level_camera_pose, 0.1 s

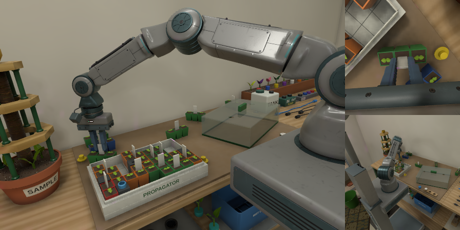R -281 347 689, 0 100 2, -99 0 15, 20. Camera 1206, -2 34 94, 100 7 0
R430587422500600502401500515020

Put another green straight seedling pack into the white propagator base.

R430585422500600502401500515017
